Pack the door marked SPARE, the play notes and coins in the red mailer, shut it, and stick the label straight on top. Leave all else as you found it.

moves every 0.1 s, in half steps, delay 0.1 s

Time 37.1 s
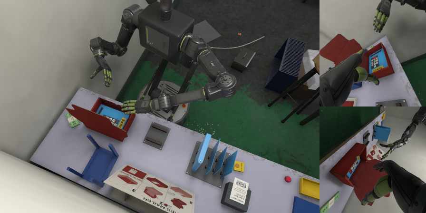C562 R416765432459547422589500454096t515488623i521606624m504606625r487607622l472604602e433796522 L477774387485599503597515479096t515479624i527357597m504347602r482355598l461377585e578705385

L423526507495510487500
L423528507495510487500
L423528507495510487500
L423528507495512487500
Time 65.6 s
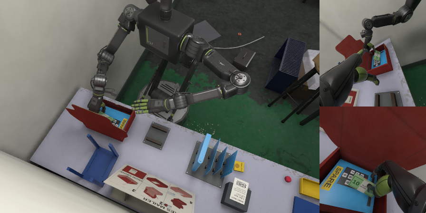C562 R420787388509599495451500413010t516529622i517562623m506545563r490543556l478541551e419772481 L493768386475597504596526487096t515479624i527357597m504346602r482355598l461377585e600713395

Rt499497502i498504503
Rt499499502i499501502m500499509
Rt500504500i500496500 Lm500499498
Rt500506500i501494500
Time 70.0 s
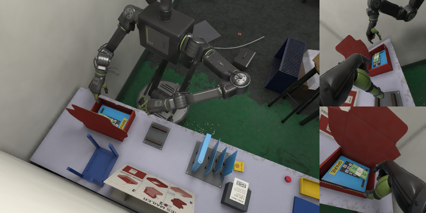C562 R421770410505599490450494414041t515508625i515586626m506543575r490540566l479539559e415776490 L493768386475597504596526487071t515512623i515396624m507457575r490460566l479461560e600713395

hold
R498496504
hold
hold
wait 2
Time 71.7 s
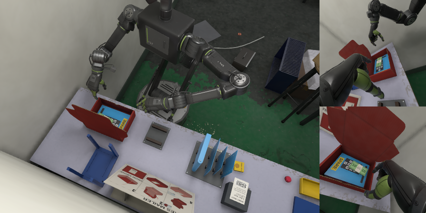C562 R420768413509599495451500413041t515508625i515586626m506543575r490540566l479539559e414774490 L488764387465593504592536485071t515512623i515396624m507457575r490460566l479461560e599714394

L453442510499498534500
L451434505498494538500
L452430498496488540500e487514491
L457428488498482540500e489510493
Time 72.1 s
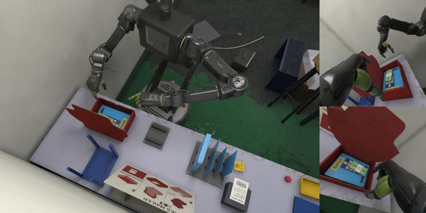C562 R420768413509599495451500413041t515508625i515586626m506543575r490540566l479539559e414774490 L476751389442582503581558487071t515512623i515396624m507457575r490460566l479461560e597717393

L464430475499474536500
L474434457501466530500
Re502498500 L486434438505456529500e493528493
Re504500500 L504440418512448523500e496532496
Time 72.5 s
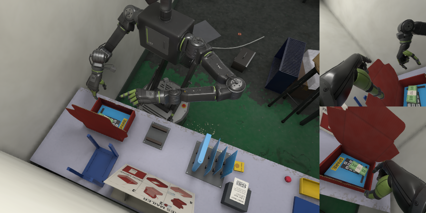C562 R420768413509599495451500413041t515508625i515586626m506543575r490540566l479539559e414774489 L467736382424564490564577500071t515512623i515396624m507457575r490460566l479461560e595719391

Re504500500 L527450402517442516500e500530500
Re502500500 L546464396521440508500e504528502
L561482401526442502500e504526504
L572504414531446495500e507526507
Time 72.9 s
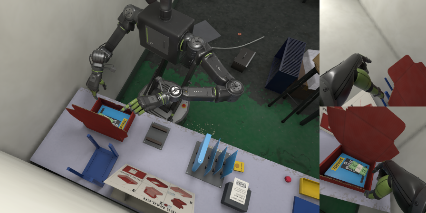C562 R420768413509599495451500413041t515508625i515586626m506543575r490540566l479539559e414774489 L472725360426557464547582533071t515512623i515396624m507457575r490460566l479461560e595725391

L579520433535450487500e507524507
L581534451540458480500e504522504
R500500504 L579544473540468476500e507518507
L579546493541474474500e505520507
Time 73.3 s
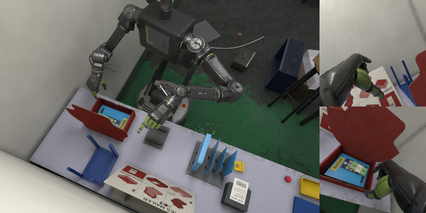C562 R420768413509599495451500413041t515508625i515586626m506543575r490540566l479539559e414774490 L489730343447574457535564568071t515512623i515396624m507457575r490460566l479461560e597730393

L578540505541482474500e509516509
L573534513538488475500e505514507
L569520516534492479500e507510507
L562512520530496483500e507508507
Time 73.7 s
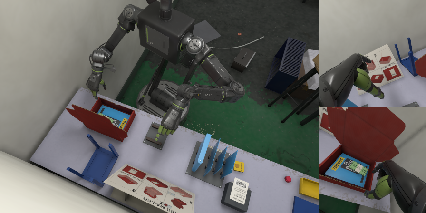C562 R420768413509599495451500413041t515508625i515586626m506543575r490540566l479539559e414774490 L507740343469592476533534588071t515512623i515396624m507457575r490460566l479461560e599734395

L556504519525498486500e507506507
L548500519523500488500e506504505
L541498518521500492500e506502505
L535496517517502494500e504504504
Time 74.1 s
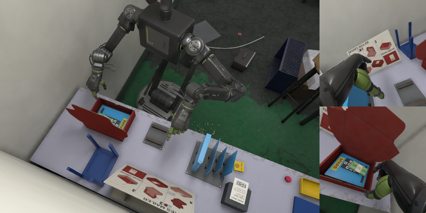C562 R420768413509599495451500413041t515508625i515586626m506543575r490540566l479539559e414774489 L521742347479598495533512594071t515512623i515396624m507457575r490460566l479461560e602735397

L527496517513502495500e500506502
L517496514509502495500
L509496509
L503496506
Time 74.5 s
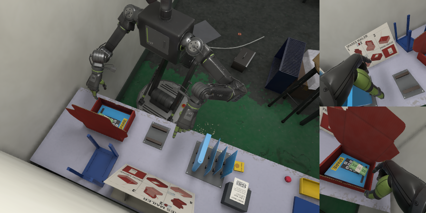C562 R420768413509599495451500413041t515508625i515586626m506543575r490540566l479539559e414774490 L527742351483598505535501594071t515512623i515396624m507457575r490460566l479461560e602736397

L502498504500500500500
hold
hold
hold
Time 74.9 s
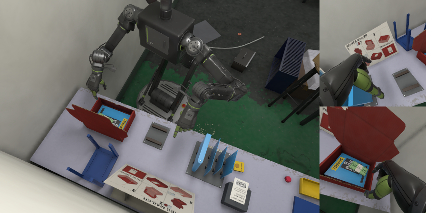C562 R420768413509599495451500413041t515508625i515586626m506543575r490540566l479539559e414774490 L528742351484598506535500594071t515512623i515396624m507457575r490460566l479461560e603735398

hold
hold
L498496504
hold
L498498504
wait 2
B499502501
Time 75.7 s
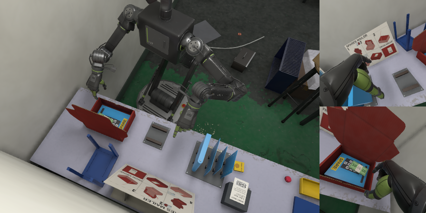C562 R420768413509599495451500413041t515508625i515586626m506543575r490540566l479539559e414774490 L527742351484598506535500594071t515512623i515396624m507457575r490460566l479461560e603735398

B496509503
B492521507
B487532511
B483542514
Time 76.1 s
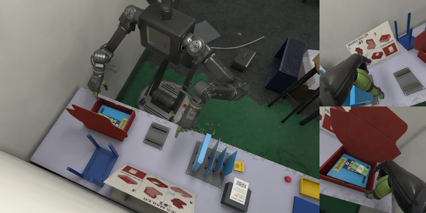C562 R423768411510599495452500412041t515508625i515586626m506543575r490540566l479539559e419774488 L531742351484599506534500594071t515512623i515396624m507457575r490460566l479461560e608735398

B480549516
B478553517
B478553517
B479550517
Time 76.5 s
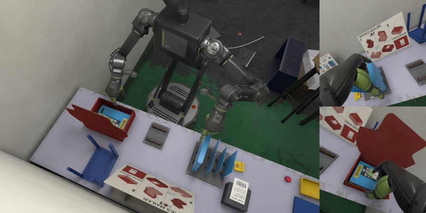C562 R451768402509599495456500410041t515508625i515586626m506543575r490540566l479539559e441774478 L562742346483598505529500596071t515512623i515396624m507457575r490460566l479461560e635735397

R494500503500500500500 B482544515
B485536512
B489527509
B494515505
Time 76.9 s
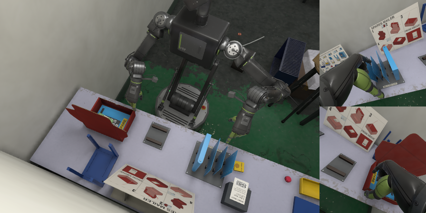C562 R477768394509600496460500408041t515508625i515586626m506543575r490540566l479539559e463774470 L590742344483598504525500597071t515512623i515396624m507457575r490460566l479461560e659735398

hold
hold
hold
hold
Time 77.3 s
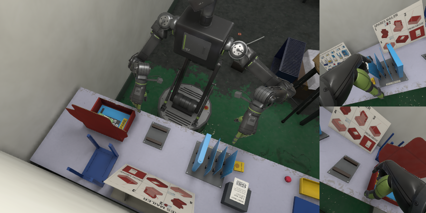C562 R480768393509599496461500408041t515508625i515586626m506543575r490540566l479539559e467774469 L594742344483598504524500597071t515512623i515396624m507457575r490460566l479461560e664736398

hold
hold
hold
hold
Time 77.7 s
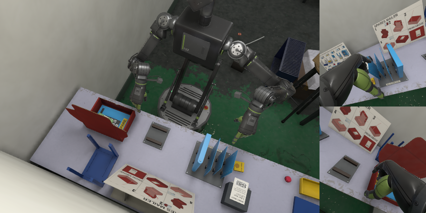C562 R481768393509599496461500408041t515508625i515586626m506543575r490540566l479539559e467774469 L595742343483598504524500597071t515512623i515396624m507457575r490460566l479461560e665735398

hold
hold
L517508494498496498500t500490501i500510501
L534520481496490498500t500489501
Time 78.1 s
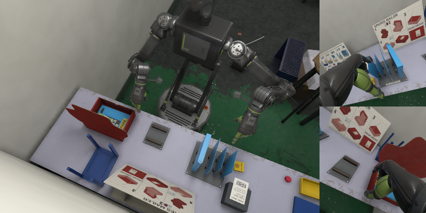C562 R481768393509599496461500408041t515508625i515586626m506543575r490540566l479539559e467774469 L595742344483598504524500597071t515512623i515396624m507457575r490460566l479461560e664735398

L551530471494486497500t500493500i500506500
L562540464492484495500t500498500i500501500
L564548460491484493500t500498500
L560556457490488495500i500501500
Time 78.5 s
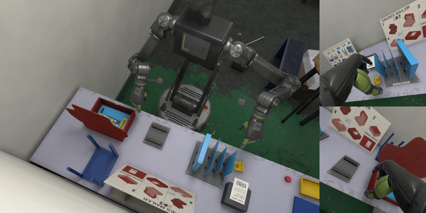C562 R481768393509599496461500408041t515508625i515586626m506543575r490540566l479539559e467774469 L605749337486599499515503599056t515502624i515405625m507457575r490460566l479461560e672730406

L550564458492496497500
L536574461494502497500
L526582460500508502500
L520588462506512505500
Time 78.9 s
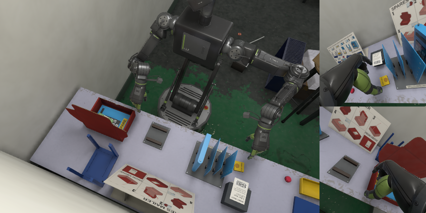C562 R481768393509599496461500408041t515508625i515586626m506543575r490540566l479539559e467774469 L616764327489599494512508599054t515500624i515406625m507457575r490460566l479461560e676720412

L519584464507514507500
L517576467507512507500
L512554477506508505500
L507536487504506502500
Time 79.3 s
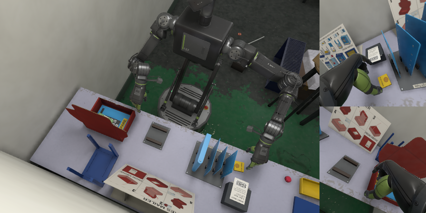C562 R481768393509599496461500408041t515508625i515586626m506543575r490540566l479539559e467774469 L621783319484599501521502598054t515500624i515406625m507457575r490460566l479461560e673733408

L503516494
hold
L500496502500500500500
hold
